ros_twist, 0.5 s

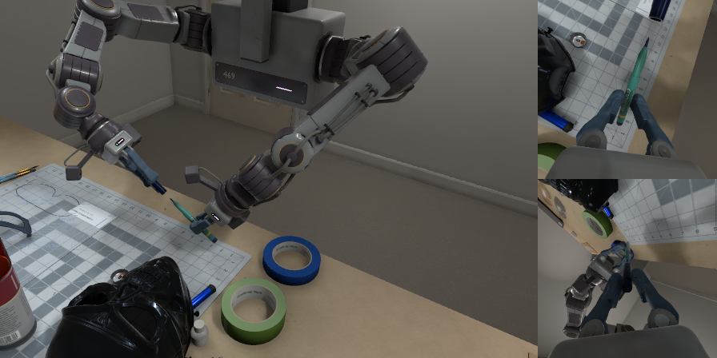R 457 -11 161, -16 75 -64, -32 -65 -69, 11. L 436 91 83, 13 -63 -76, -98 -20 0, 9. Base. Camera 876 452 558, -75 -38 -55, -49 87 7

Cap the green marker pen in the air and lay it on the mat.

right_twist: {linear: {x: -0.012, y: 0.046, z: -0.036}, angular: {x: -0.05, y: -0.04, z: -0.03}}
right_gripper: {position: 0.000}
left_twist: {linear: {x: 0.000, y: 0.000, z: 0.000}, angular: {x: 0.00, y: 0.00, z: 0.00}}
left_gripper: {position: 0.000}
cmd_vel: {linear: {x: 0.000, y: 0.000}, angular: {z: 0.000}}
